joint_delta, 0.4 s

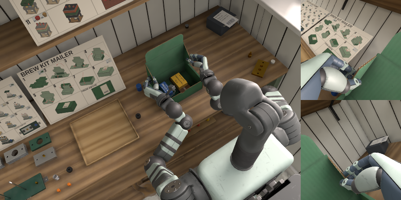R joints 42 37 113 119 -79 59 -94, 584 -195 1013, 90 41 -12, 42 -91 0, 5, tips 14 30 105, 19 47 106, 3 48 107, -10 44 102. L joints 41 4 115 101 -79 50 -110, 597 7 1007, 83 -53 -15, -54 -84 -2, 3, tips 13 -32 105, 18 -48 106, 3 -47 105, -11 -45 102. Torso joints 696. Base. Camera -81 284 2030, 49 -18 -85, -53 -84 -13

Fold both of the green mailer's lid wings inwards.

R476451533484475483434495t500510497i499493498m501494497r499500500 L495472503474491478486497t500494498i499507498m500503500r500500500 B500500500
